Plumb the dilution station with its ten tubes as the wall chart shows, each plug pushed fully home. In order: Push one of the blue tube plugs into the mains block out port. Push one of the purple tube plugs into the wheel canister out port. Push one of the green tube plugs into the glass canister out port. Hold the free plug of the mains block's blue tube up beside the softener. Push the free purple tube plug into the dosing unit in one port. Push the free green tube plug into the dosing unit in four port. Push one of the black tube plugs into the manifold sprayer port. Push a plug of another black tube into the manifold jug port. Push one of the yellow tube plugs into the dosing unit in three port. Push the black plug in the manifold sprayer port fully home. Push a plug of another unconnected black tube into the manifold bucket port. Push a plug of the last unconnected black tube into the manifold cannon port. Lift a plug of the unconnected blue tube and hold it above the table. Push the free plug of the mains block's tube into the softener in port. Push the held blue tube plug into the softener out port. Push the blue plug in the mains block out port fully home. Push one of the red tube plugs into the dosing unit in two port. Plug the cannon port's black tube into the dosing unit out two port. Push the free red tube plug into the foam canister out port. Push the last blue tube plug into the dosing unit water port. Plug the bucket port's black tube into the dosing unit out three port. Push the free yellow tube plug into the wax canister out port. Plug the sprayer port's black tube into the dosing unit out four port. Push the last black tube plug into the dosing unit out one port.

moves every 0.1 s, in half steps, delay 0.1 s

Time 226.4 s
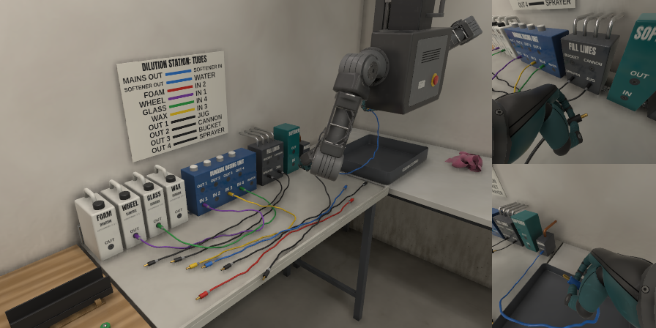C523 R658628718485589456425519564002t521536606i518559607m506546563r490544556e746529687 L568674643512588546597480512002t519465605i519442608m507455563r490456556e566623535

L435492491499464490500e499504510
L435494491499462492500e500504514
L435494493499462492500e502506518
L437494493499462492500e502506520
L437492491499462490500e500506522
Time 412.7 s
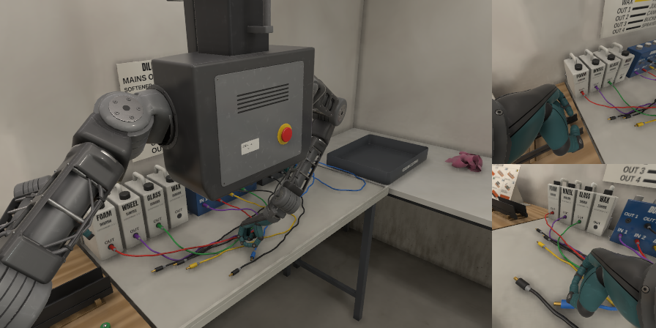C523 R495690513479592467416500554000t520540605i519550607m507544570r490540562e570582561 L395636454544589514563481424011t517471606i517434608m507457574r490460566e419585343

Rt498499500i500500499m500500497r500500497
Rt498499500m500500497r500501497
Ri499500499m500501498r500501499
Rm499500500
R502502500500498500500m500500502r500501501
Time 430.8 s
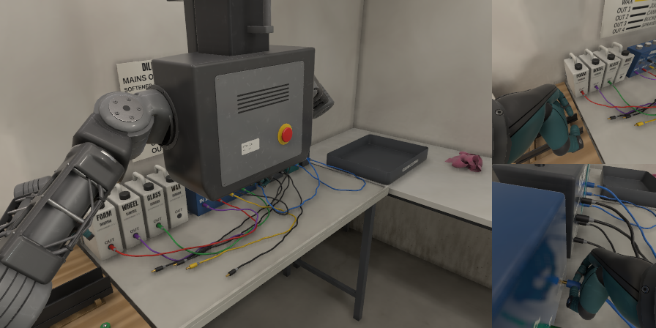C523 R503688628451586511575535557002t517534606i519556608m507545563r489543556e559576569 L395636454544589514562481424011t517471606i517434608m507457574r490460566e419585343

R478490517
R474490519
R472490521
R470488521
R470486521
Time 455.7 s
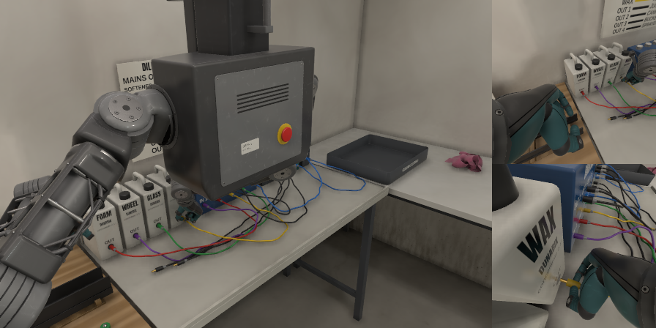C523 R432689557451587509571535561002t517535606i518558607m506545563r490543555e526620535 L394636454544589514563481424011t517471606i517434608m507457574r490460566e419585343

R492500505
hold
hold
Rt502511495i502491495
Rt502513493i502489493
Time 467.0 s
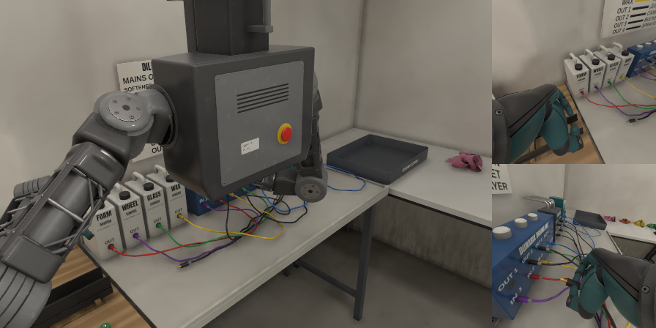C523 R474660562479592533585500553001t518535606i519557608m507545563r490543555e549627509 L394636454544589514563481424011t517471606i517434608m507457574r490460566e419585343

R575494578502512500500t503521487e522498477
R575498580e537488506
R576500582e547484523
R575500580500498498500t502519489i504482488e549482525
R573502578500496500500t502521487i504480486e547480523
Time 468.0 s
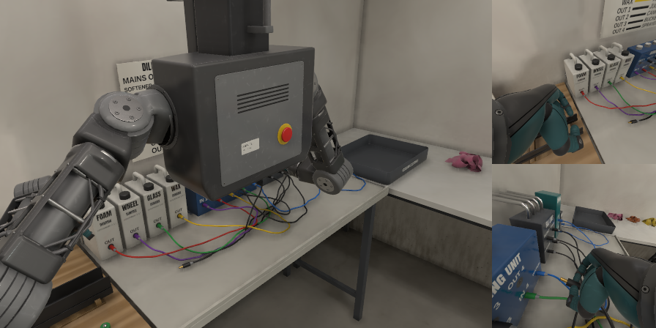C523 R506662599474592529585507552001t518535606i519557608m507545563r490543555e565621511 L395636454544589514563481424011t517471606i517434608m507457574r490460566e419585343

R474530537481482524500
R470528536482484522500
R470526536486486518500
R469520532491492511500e480498534
R475514527496496504500
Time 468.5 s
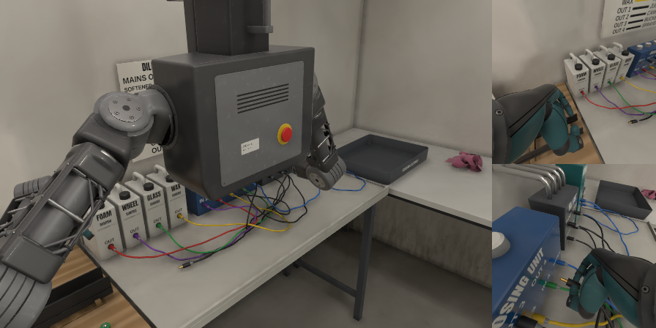C523 R498669608454588509572532561001t518535606i519557608m507545563r490543555e562621518 L395636454544589514563481424011t517471606i517434608m507457574r490460566e419585343

R486508516t502519489i504481487
Rt502520488
Rt502518490i504482488
Rt502514492i503486491m500500499
Rt501509495i502490494
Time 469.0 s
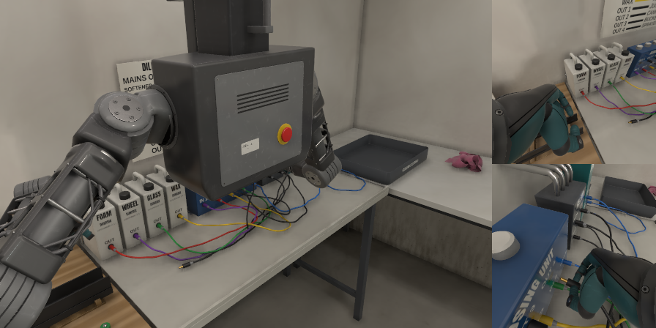C523 R495671612452588506571534562001t518535606i518557608m507545563r490543555e559621522 L395636454544589514563481424011t517471606i517434608m507457574r490460566e419585343

hold
hold
hold
hold
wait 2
R493500507500496502500
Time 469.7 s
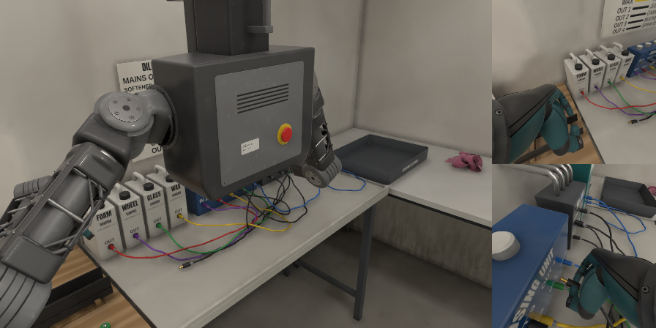C523 R495671612452588506571534562002t518534606i518557608m507545562r490543555e559621522 L395636454544589514563481424011t517471606i517434608m507457574r490460566e419585343

R487502511502492504500
R485500514502492504500
R487500511502494502500
R487500513
R489500511
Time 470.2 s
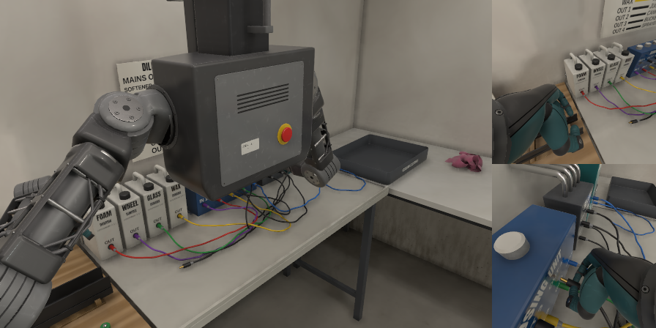C523 R492671614450586505567535566002t518534606i518557608m507545562r490543555e558621524 L395636454544589514563481424011t517471606i517434608m507457574r490460566e419585343

R493500507
Rt501512495i503489494m500500501
Rt501514494i503487492
Rt501516492i501485490
Rt501517491i499483488
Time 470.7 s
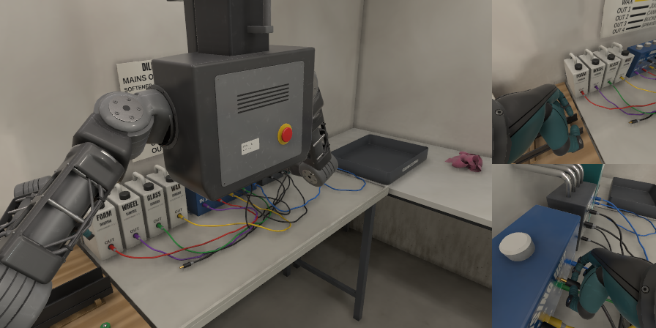C523 R491672615450587505567535566001t518535606i523557609m507545563r490543555e556621525 L395636454544589514562481424011t517471606i517434608m507457574r490460566e419585343

Rt503519489i503481487
Rt503520487i503479485
hold
hold
R498494502
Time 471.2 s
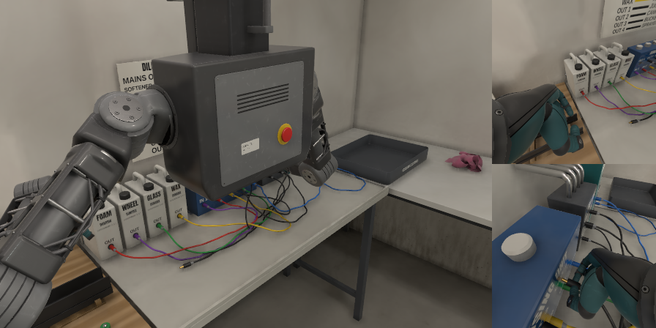C523 R491672616450586505567535566001t517535606i519557608m507545563r490543555e556621525 L395636454544589514563481424011t517471606i517434608m507457574r490460566e419585343

R496486504
R491484509
R484484516
R480488518
R480490518
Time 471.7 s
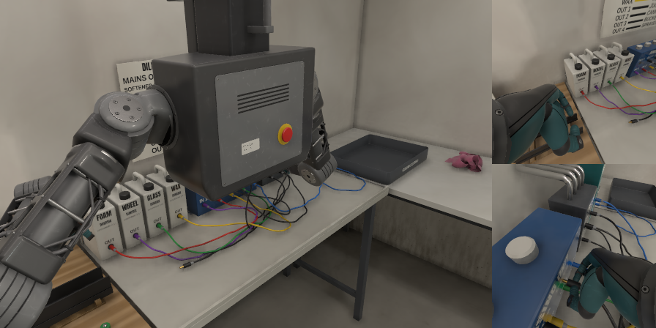C523 R490670616450587505567535566001t517536606i519558609m507545563r490543555e555621526 L395636454544589514562481424011t517471606i517434608m507457574r490460566e419585343

R480488518
R478486519
R476486519
R478484517
R478484517
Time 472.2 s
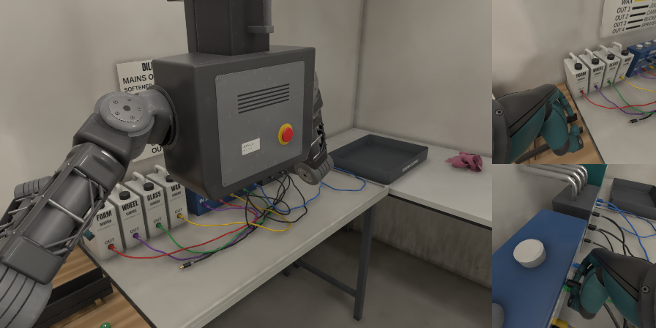C523 R489670618451587505567535565000t516536606i518558609m507545563r490543555e553621528 L395636453544589514562481424011t517471606i517434608m507457574r490460566e419585343

R478484517
R478484517
hold
R478484517502498504500
hold
hold
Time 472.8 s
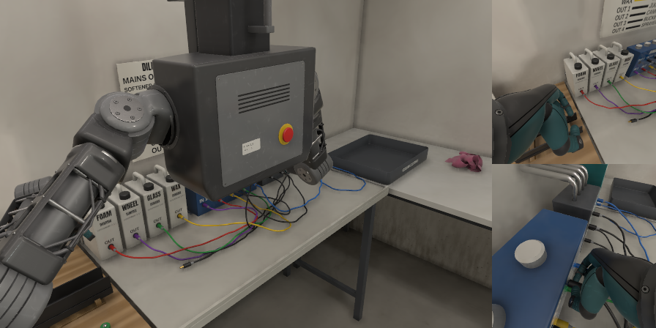C523 R488670618451587504568535565000t515536606i518558609m507545563r490543555e552621528 L395636453544589514562481424011t517471606i517434608m507457574r490460566e419585343

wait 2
R489490509t504514492i503484490
R498492502t501504498i501495498
R504488500t500499500i500501500
R510480497
R523470487502498498500t500497500i500502499
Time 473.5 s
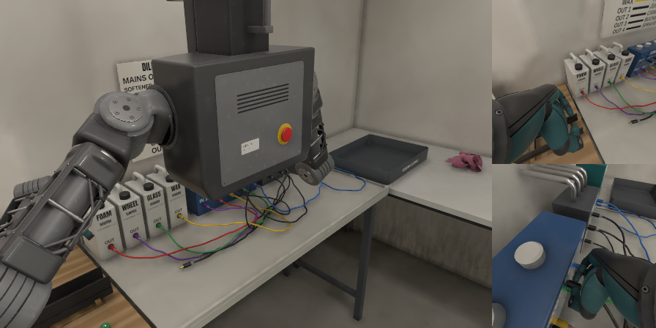C523 R489669618449586505567535566002t515536606i518560610m507545563r490543555e554621527 L394636454544589514563481424011t517471606i517434608m507457574r490460566e419585342

R531464472504496496500t500494500i499506499m500500501r500499501e544492483
R526468449511490491500t501494500i499506499m500499505r500498505e557490467
R518478428520482484500t502496500m500500506r500499506
R512484414524478481500m500500506r500499506
R510484410524478481500t501499501m500500506r500499505
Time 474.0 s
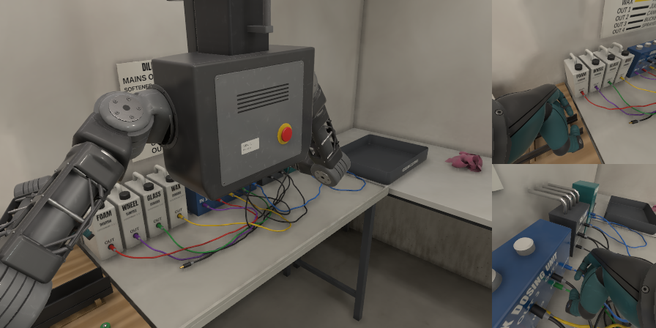C523 R495661606457590511563521575011t516529606i517565608m507544568r490542560e566619520 L394636454544589514562481424011t517471606i517434608m507457574r490460566e419585343

R504488409522476483500t501500501m500499505r500499504
R494494408519474486500r500499503e551478456
R479504406513472490500e542478465
R467508405508470495500e533482470
R459514402502468500500e523486473
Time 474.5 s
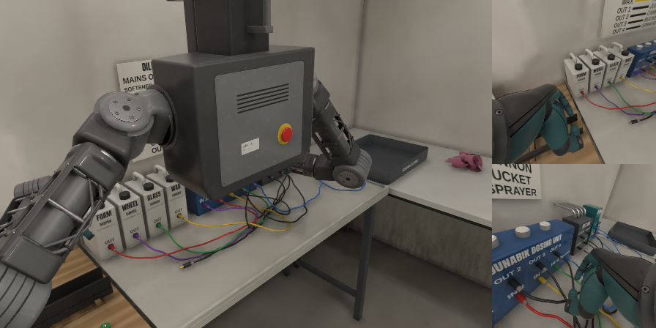C523 R494660581465592517545500589011t517529607i517566608m507544574r490540565e579614507 L395636454544589514562481424011t517471606i517434608m507457574r490460566e419585343

R453518401500466500500e518488480
R449518401498466500500e512492485
R449518403498466500500e507494487
R449518403498464500500e505498489
R449520401500464502500e501502492
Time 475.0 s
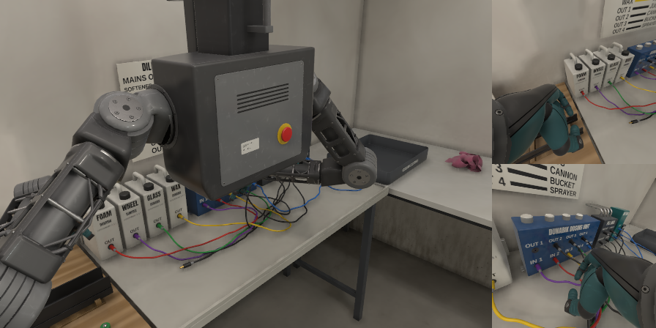C523 R481664555462592506515500599011t517529607i517566608m507544574r490540566e583612501 L395636454544589514562481424011t517471606i517434608m507457574r490460566e419585343

R449522403500466502500e495506492
R451524405498466500500e489508493
R452528411498466500500e485510494
R456534416500468500500e483512496
R459538422500470500500e482514498
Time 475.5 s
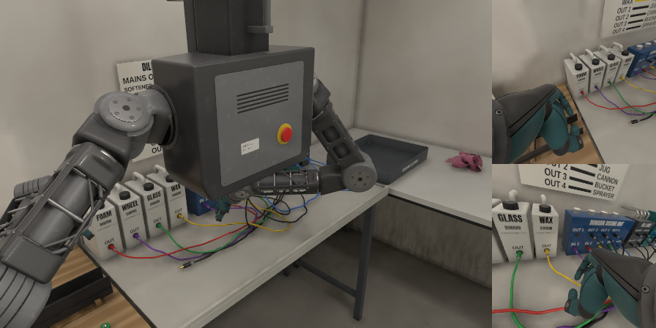C523 R467671530462592494484500599011t517529607i517566608m507544574r490540566e581614499 L394636454544589514563481424011t517471606i517434608m507457574r490460566e419585343

R459540426498472502500e478514498
R462544430498472502500e476516499
R462546432498472500500e474518499
R464548434498472500500e470518499
R465548438500474500500e468518502
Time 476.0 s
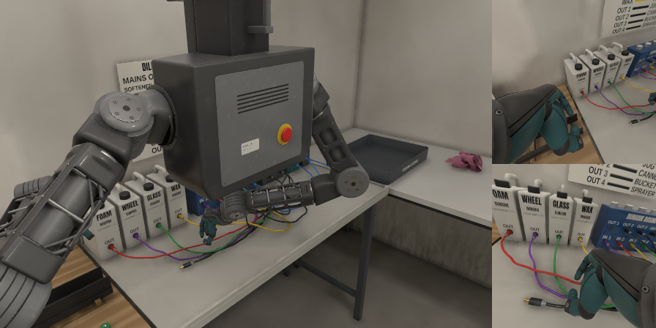C523 R457683510465592484459500591011t517529607i517566608m507544574r490540566e575618498 L395636454544589514563481424011t517471606i517434608m507457574r490460566e419585343

R472540449500480500500
R480528464500484500500
R490514481
hold
hold
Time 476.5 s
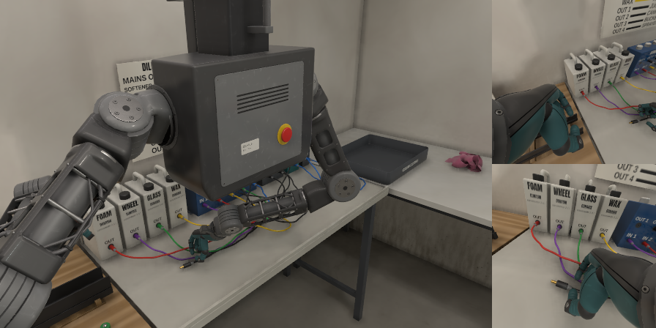C523 R451690500467592480447499585011t517529607i517566608m507544574r490540566e568621498 L394636454544589514563481424011t517471606i517434608m507457574r490460566e419585343

hold
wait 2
R486508500498500500500
R474518499498498502500
R466526498498498502500
R473530497
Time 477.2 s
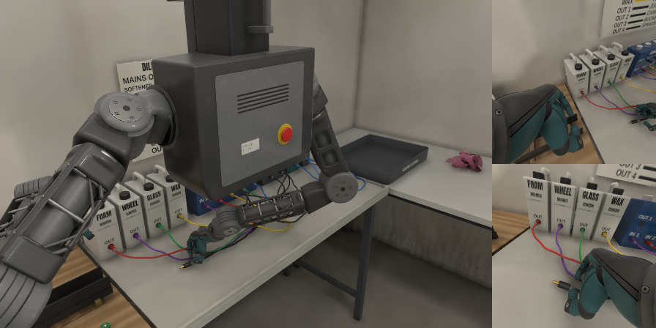C523 R448692500467592479446500584011t517529607i517566608m507544574r490540566e566622497 L395636454544589514563481424011t517471606i517434608m507457574r490460566e419585343

R487526493500496500500
R501520490500494500500
R507520491
R505520493500498500500
R505518493498498500500i500499500
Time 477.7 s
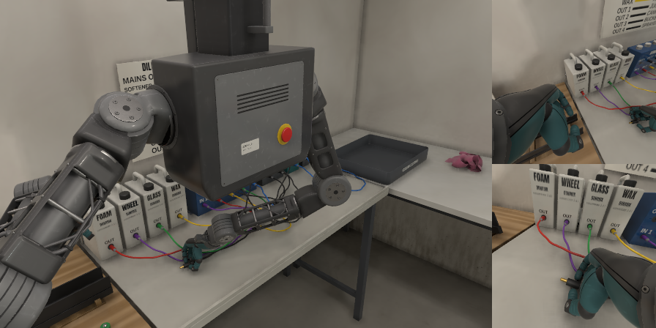C523 R445698498467592478444500583011t517529607i518566608m507544574r490540566e562624497 L395636454544589514563481424011t517471606i517434608m507457574r490460566e419585343

Rt500504500i500495500
hold
Ri499500500
Ri500501500
hold
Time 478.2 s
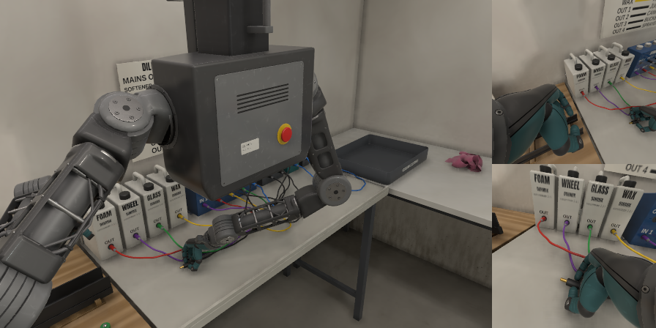C523 R445699499465591478443499582007t518533606i517565608m507544574r490540565e562624497 L394636454544589514563481424011t517471606i517434608m507457574r490460566e419585343

Rt500498500
Rt500504497i501492497m500500499r500500499
Rt501512493i503485493m500500497r500500497
R505514493t502518490i504480490
Rt502515493m500500497r500500497
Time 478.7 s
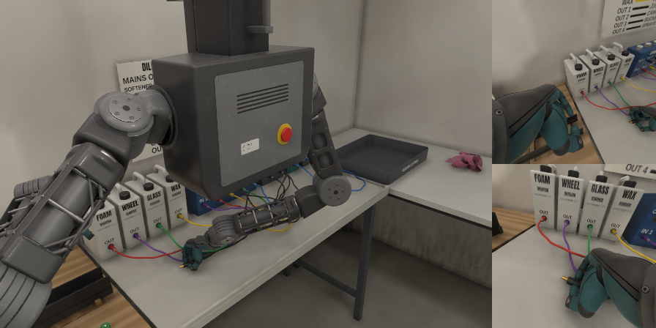C523 R445699499466591478443498582001t518537603i518563605m507544572r490540564e562624496 L394636454544589514563481424011t517471606i517434608m507457574r490460566e419585343

R507502491m500500497r500500497
R509484491t502514492m500500497
R508464495498504498500t502515491i504482491m500500497r500500497e511494507
R503450506500510498500t502516490i504482490m500500497r500501497
R500450516500518498500
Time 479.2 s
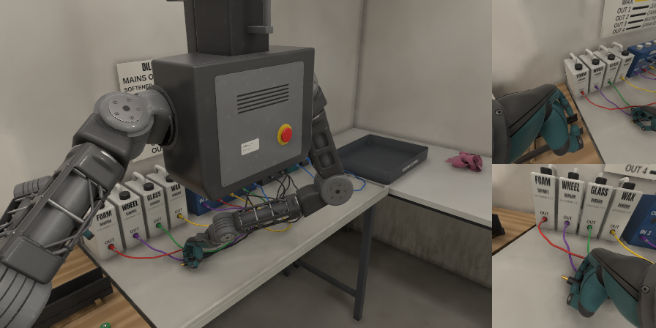C523 R446695498467591477444500583000t518538605i518561606m507544568r490540560e563624497 L395636454544589514563481424011t517471606i517434608m507457574r490460566e419585343

R502458522500530498500m500500497r500501498
R506464532502538500500
R510468539502540500500
R515470547502540498500i504482490m500501499r500501499
R522472552502540498500e495498472
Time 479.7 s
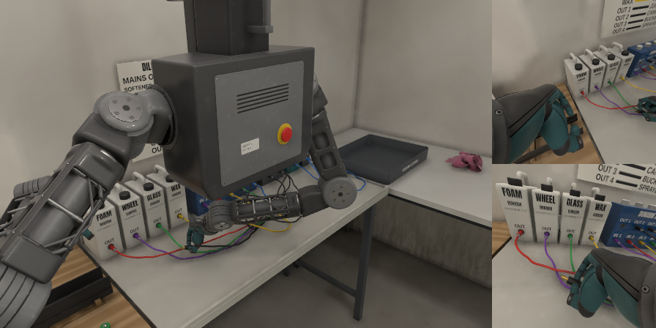C523 R447684505462592487468500595000t518538605i518561607m507544564r490542557e564623488 L394636454544589514563481424011t517471606i517434608m507457574r490460566e419585343

R524472556502540500500e496498480
R527474559502538500500e496502500
R525474560500538500500e493506509
R525472562500540500500e489506507
R525472560500540500500e486508516
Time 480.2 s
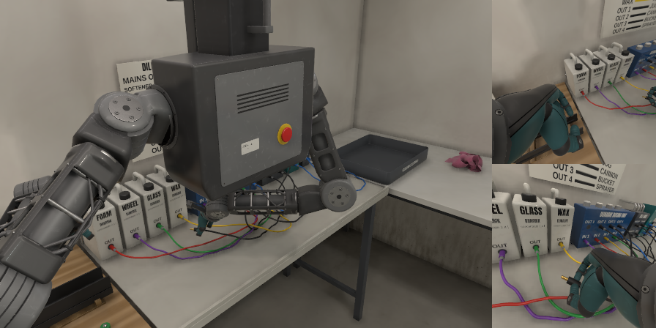C523 R454677520461592501503500600000t518538605i518560607m507545563r490542556e563623485 L395636454544589514563481424011t517471606i517434608m507457574r490460566e419585343

R525472558502540500500e481508514
R525474562500540498500e479510514
R523476562498538498500e476510523
R517480564496536502500e474510523
R514484569492536505500e474510533
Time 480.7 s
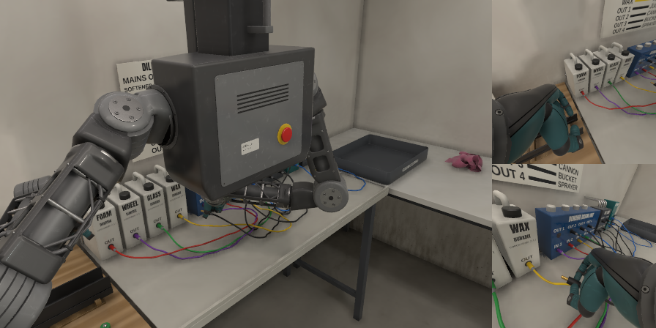C523 R461670537464592514539501592000t518538605i518560607m507545563r490542556e559625489 L395636454544589514563481424011t517471606i517434608m507457574r490460566e419585343

R510492571487532508500e472510539
R503498580483530510500e467510532
R499504583479528512500e466510536
R495508583476526515500e469506550
R493510583477522515500e467504548
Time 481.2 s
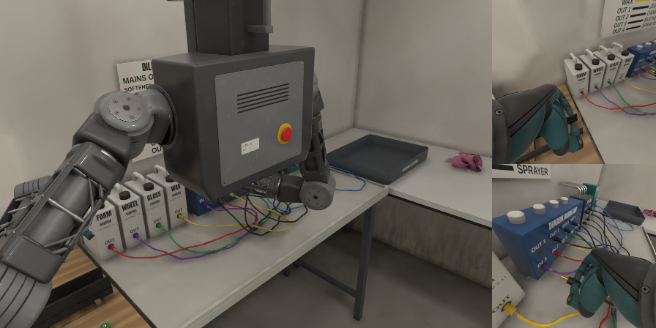C523 R462668556460591513563516576000t518538605i518560607m507545563r490542556e551627498 L394636454544589514563481424011t517471606i517434608m507457574r490460566e419585343

R488512576481520514500e462504536
R482514558487514510500e466504534
R479512543492508505500e472500537
R483508528
R491504511
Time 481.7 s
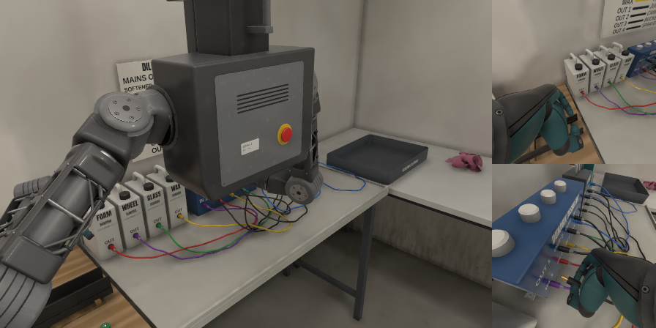C523 R458671574452588506571534562000t518538605i518560607m507545563r490542556e543628509 L394636454544589514563481424011t517471606i517434608m507457574r490460566e419585343

R498502500
hold
hold
hold
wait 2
R492500503502494502500
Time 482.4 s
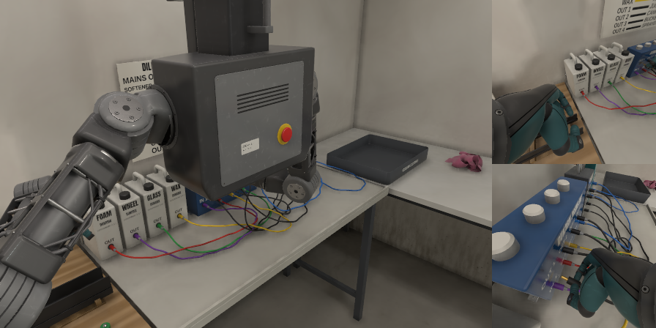C523 R457671575452588506571534562000t518538605i518560607m507545563r490542556e541628510 L395636454544589514563481424011t517471606i517434608m507457574r490460566e419585343

R487502506503490506500
R485502508503490506500
R485502508502492504500
R485500510502494504500
R485498512
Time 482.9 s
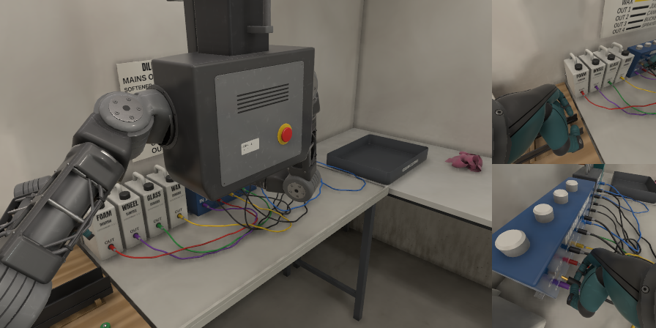C523 R454672577449586505566535567000t518538605i518560607m507545563r490542556e542628512 L395636454544589514563481424011t517471606i517434608m507457574r490460566e419585343

R491498509
R496500504
hold
hold
hold
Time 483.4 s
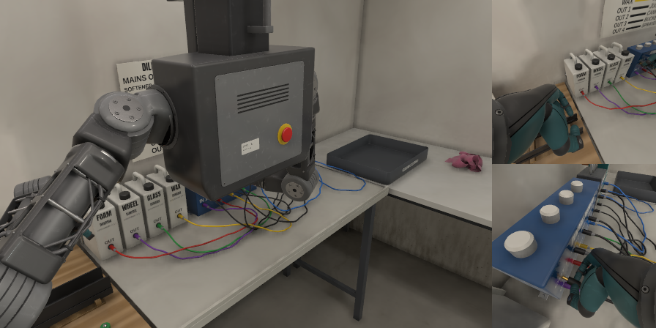C523 R453672578448585505564535568000t518538605i518560607m507545563r490542556e540628513 L395636454544589514563481424011t517471606i517434608m507457574r490460566e419585343

R495494507
R493488511
R488486515
R482488518
R480490516
R480490516i504482488r500501500
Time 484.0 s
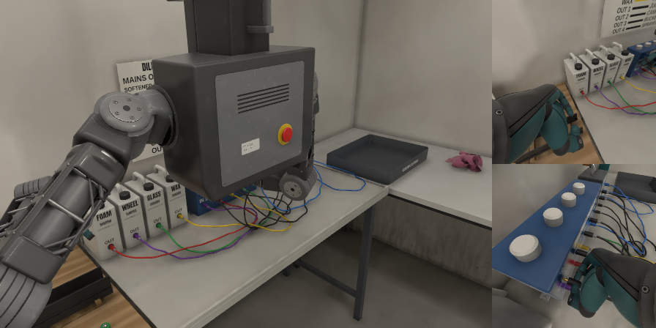C523 R452671580449586504565535568000t516539605i518561608m507545563r490542556e538628514 L395636454544589514562481424011t517471606i517434608m507457574r490460566e419585343

R478490519
R476488519
R478488519
R478486517
hold
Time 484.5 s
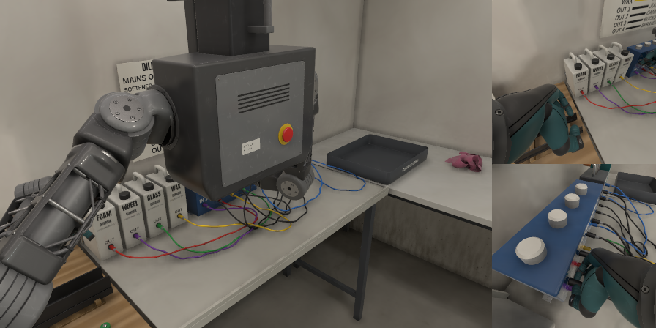C523 R450671581449586504565535567000t515538605i518561607m507545563r490543556e536628515 L395636453544589514562481424011t517471606i517434608m507457574r490460566e419585343

R478486517
hold
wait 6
R489492509t503508495i502490495
R496496502t500499500i500499500
R500496500t500498500i500502500
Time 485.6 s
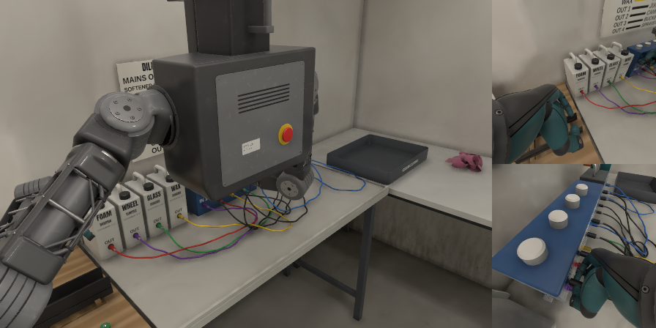C523 R450670581449586505565535567000t514538604i518561608m507545563r490543556e536628515 L395636454544589514563481424011t517471606i517434608m507457574r490460566e419585343

R502494500t500499500i500501500e509498505
R513482494t500498500i500502499e517498504
R525468491t500499500i500499500e524498497
R534452484t501493501i500504500m500499504r500499503e529498493
R534436478t502491501i499504500m500499507r500498506e529498493
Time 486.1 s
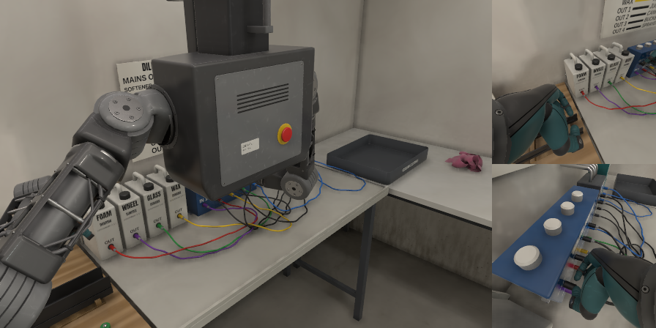C523 R454665580448585505564535568004t514536605i518563608m507545563r490543556e540627514 L395636454544589514563481424011t517471606i517434608m507457574r490460566e419585343

R535422470t502490501i499506500m500499507r500497507e527498493
R534414466t502493501m500500506r500498506e524498495
R534412466t501493501i499506500m500500504r500499504e516498496
R531418468t500494501i499505500e510498499
R523438475t500495500m500500502e504498502
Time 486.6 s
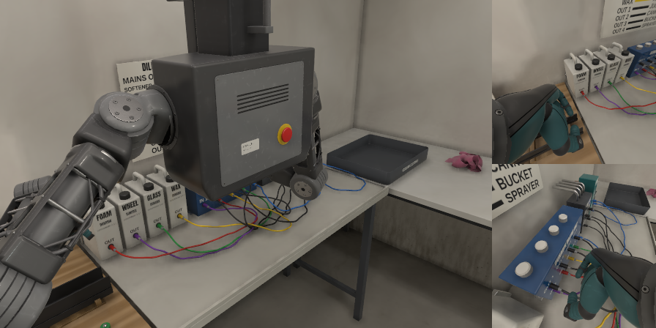C523 R463644572448585505564535568020t516523606i517572608m507543573r490540565e547627512 L395636454544589514563481424011t517471606i517434608m507457574r490460566e419585343

R514460484r500500501e500498504
R507480493
hold
hold
R500500500
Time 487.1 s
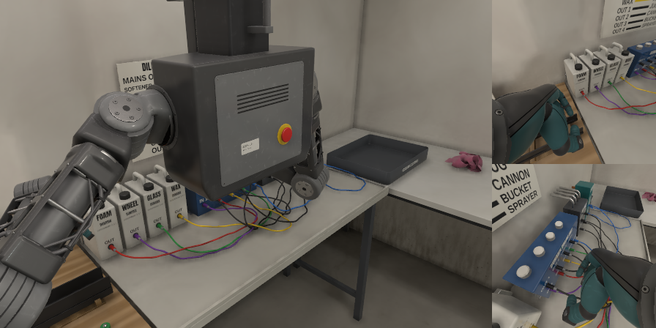C523 R466636569448585505564535568025t516519606i516574608m507543574r490540566e548627513 L395636454544589514563481424011t517471606i517434608m507457574r490460566e419585343

hold
hold
hold
hold
hold
